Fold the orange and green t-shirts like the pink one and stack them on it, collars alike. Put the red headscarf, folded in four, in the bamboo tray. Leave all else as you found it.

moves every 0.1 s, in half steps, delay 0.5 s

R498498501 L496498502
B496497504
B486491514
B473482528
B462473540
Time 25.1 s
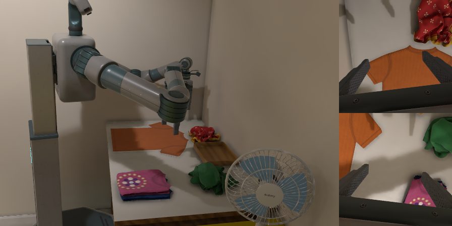C519 R509641613500600500540500408128e508586529 L531649735500600500540500409128e453612749

B456468547
B453466549
B455468547
B462473541
R500500504 B473481530
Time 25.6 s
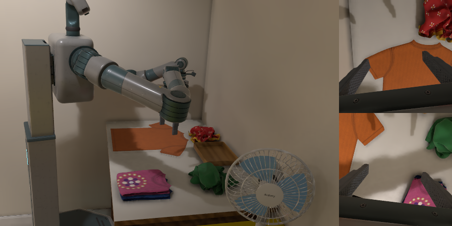C519 R505641613500600500547500412128e509586528 L518650736499600500547500412128e438612744

B486490515
hold
hold
L498500501
hold
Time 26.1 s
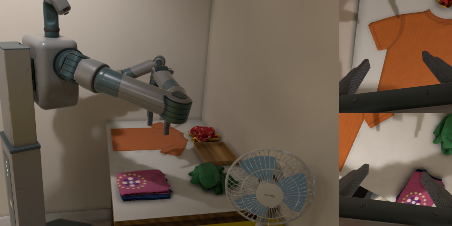C519 R494641608500600500560500420128e512586527 L488649732500600500560500420128e409612729

hold
hold
hold
hold
hold
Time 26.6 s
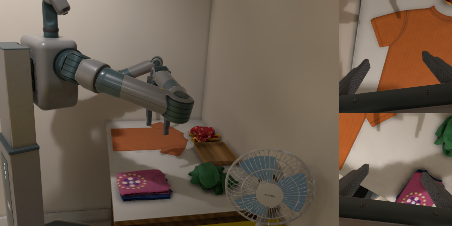C519 R494641609500600500560500420128e512586527 L487650733500600500560500420128e408612728

hold
hold
R503502503500504500494 L492504462500504500493e497504499
R510508508500508500489 L487512427500506500486e494514496
R517512512500510500500 L480516399500510500500e491514500
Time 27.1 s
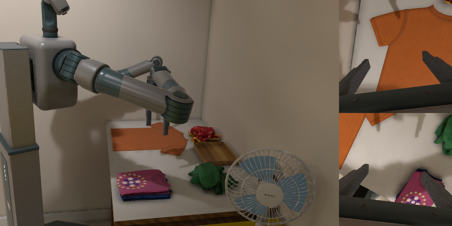C519 R494641608500600500560500420128e512586527 L487649732500600500560500420128e408612728

R517514514499510498494 L479516395500510500493e491500509
R518514516499510498500 L477516396500510500500e491490513
R516514517499512498495 L474518400497510499494e495486513
R517516519502512499500 L473518402497510499500e499484512
R517516519502512499494 L472518405498510501493e503480512
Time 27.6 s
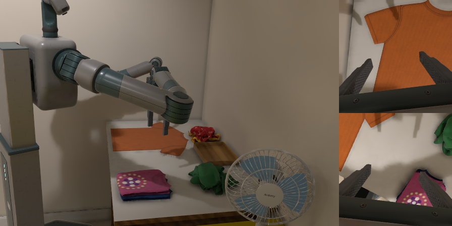C519 R496643609499600500557500418117e512587527 L486651722500600501558501418114e406614728

R518518520502510499500 L472518409498510501500e508474512
R518518520499510498494 L469518413498510501493e509470511
R519520522499510498500 L466518421496510500500e508466514
R519520522500510500494 L464518426496510500493e509466511
R517522523500508500500 L462520431498512501500e508482503
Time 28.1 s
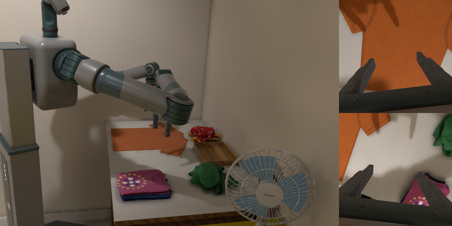C519 R500646613500600500550500413100e513589530 L481655700500600501551501414094e405612731

R517522523502508499494 L462518436498512501495e506500495
R518524525501508497500 L459520439498510501500e506502493
R517524527501508497494 L459520444498508501495e504498498
R516524530500508500500 L458520447498508501500e505496498
R517526532500510500494 L456520447498508501494
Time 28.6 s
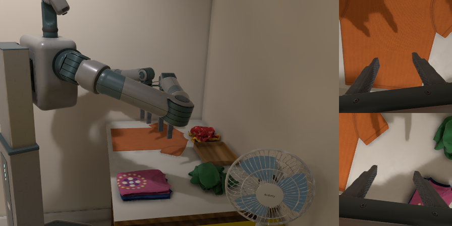C519 R505651618499600500544500410088e513592534 L474660683501600501544500410080e407605733

R517528532500510500500 L454520448500508500500
R517530532501508497494 L453520449500510500495
R517530532501508497500 L452520452500510500500
R518530534502508499494 L451522454498508501495
R517532536500508500500 L451522456498508501500
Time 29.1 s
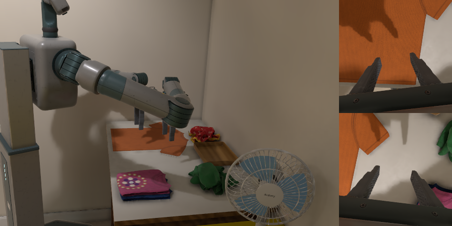C519 R509657624500600500538500407070e514595539 L466664671500600500538500407064e408606732

R517532538500508500494 L450522457498508501495
R518534540499508498500 L449522460500510500500
R518534540501510497494 L446522463500508500494
R516536541501510497500 L443522467500508500500
R517536543502508499494 L443522471500508500495
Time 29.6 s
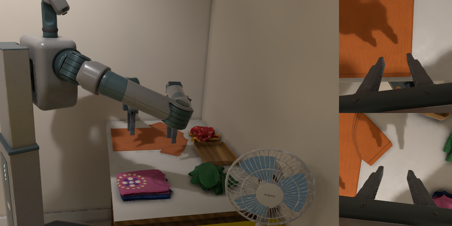C519 R513664631500600500532500405058e514599546 L456669660500600500532500405054e407612729

R515538544500508500500 L442522474500510500500
R516536541500508500500 L444522479500508500500
R509524529 L458514486
R505510515
hold
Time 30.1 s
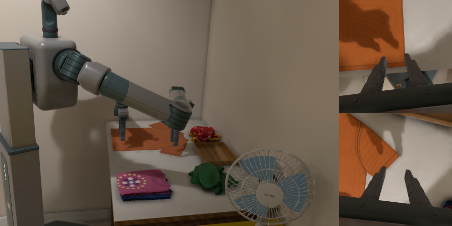C519 R518673640500600500525500403040e513604555 L445674652500600500525500403038e405618726

hold
R497498499
hold
hold
R496496500
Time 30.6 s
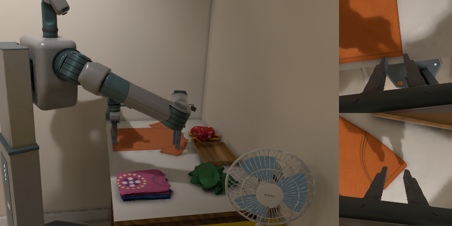C519 R520678646500600500522500402040e512606561 L437678649501600500522500402038e403621725

L496498502
R496496500
R496496500
hold
hold
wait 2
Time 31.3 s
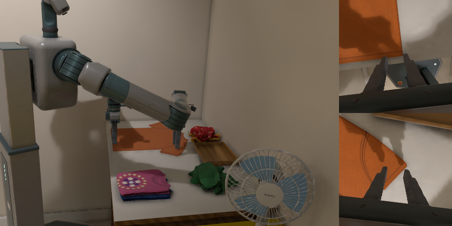C519 R520678646500600500522500402040e512606561 L437678649500600500522500402038e403621725

hold
R498500501e497496503 Le499488503
Re495492504 L497500499e495484502
Re494488505 Le492482501
Re494486505 Le488484499
Re494484505 Le487482500
Re492480506 Le487478500
Re490478507 Le484474499
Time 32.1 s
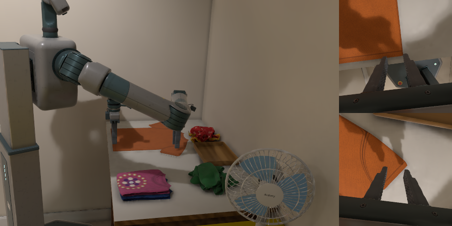C519 R520678646500600500522500402040e512605561 L437678649500600500522500402038e403620726

Re490474507 L498500501e483472497
Re488472508 Le483470497
Re489472509 Le483470497
Re489472509 Le485468496
Re489472509 Le484468494
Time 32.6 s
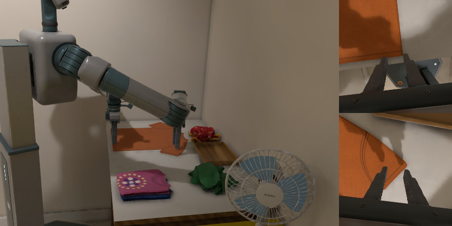C519 R520678646500600500522500402040e510601561 L437678649500600500522500402038e400616725

Re487472510 Le484468494
Re487472510 Le484468494
Re488472512 Le486468493
Re488472512 Le488468492
Re488472512 Le488468492
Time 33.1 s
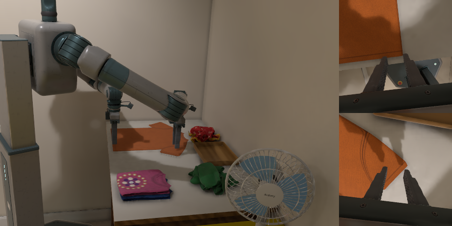C519 R520678646499600500522500402040e509596562 L437678649500600500522500402038e398610724

Re486472513 Le488468492
Re486472513 Le490466492
Re487474515 Le490468492
R497496499e488478512 Le492472493
Re490482511 L498496501e493478494
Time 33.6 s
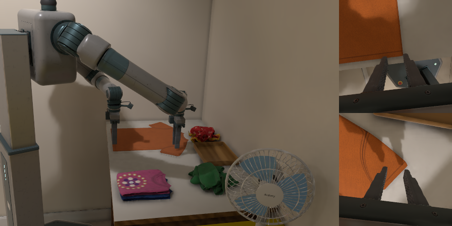C519 R520678646500600500522500402040e506589565 L437678649500600500522500402038e394602722

Re493486510 Le494482496
hold
Re496494506 Le497492499
hold
hold
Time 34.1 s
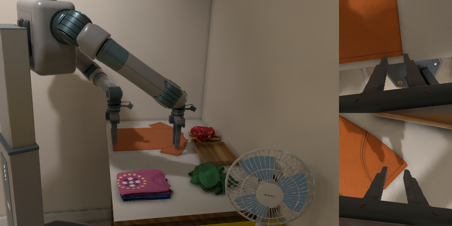C519 R520678646499600500522500402040e503584566 L437678649500600500522500402038e393597720

hold
hold
Le486514493
Le464536483
Le447554469
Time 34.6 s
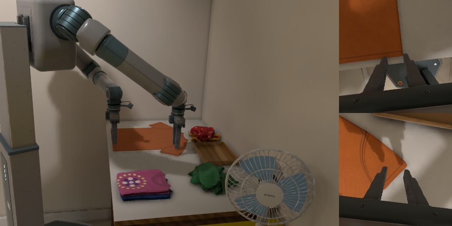C519 R520678646500600500522500402040e502582567 L437678649500600500522500402038e392594719

Le439560462
Le441558457
Le443556451
Le445554446
Le448552443
Le449548437
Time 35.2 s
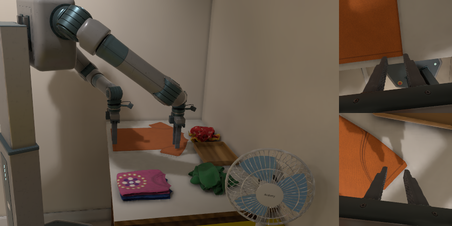C519 R520678646500600500522500402040e502582567 L437678649500600500522500402038e384602715

Le452546434
Le457540434
hold
Le487512475
hold
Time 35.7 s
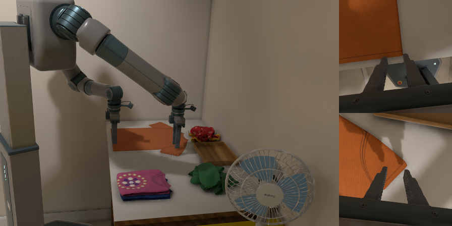C519 R520678646500600500522500402040e502582567 L437678649500600499522499402038e372614703

L498498501
hold
hold
hold
R498498495 L497498497500502500500 B500500501
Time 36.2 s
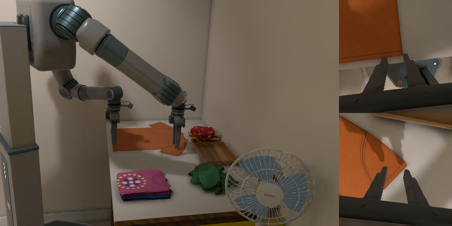C519 R520677646500600500522500402040e502582567 L437678649500600500522500402038e366619694

R498498490500502500500 L498498495 B501500503
R497498484 L499498492500504500500 B502500505
R497496479500504500500 L499500487 B503500507
R497498473499504498500 L498500486500504500500 B504501509
R498498466499506498500 L497498479500504500500 B505501511
R496498458500506500500 L498498477500506500500 B506501513
R496496453500506500500 L498498472500508500500 B507500515
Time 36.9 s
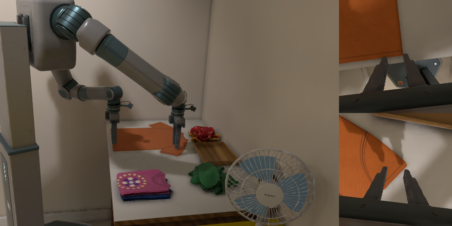C519 R520678645500600500522500402040e503582567 L437677649500600500522500402038e365619694

R497496446500508500500 L498498470500508500500 B507500516
R496498443500508500500 L498498466500508500500 B508501518
R496498438500510500500 L499498463500508500500 B508501520
R494498434500510500500 L498498461499510498500 B509501521
R495498432500510500500 L498500461499510498500 B509501522
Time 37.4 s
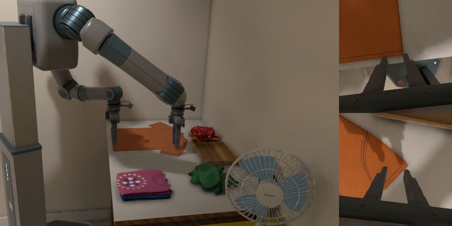C519 R520677646500600500522500402040e507581567 L437678650500600500522500402038e365620693

R496498425500510500500 L497498455500512500500 B510501523
R496498425500512500500 L497498455500512500500 B510501523
R497498420500512500500 L497498455500512500500 B511501524
R494498419500512500500 L497500455500510500500 B511501525
R494496419500512500500 L498498452500510500500 B511501525
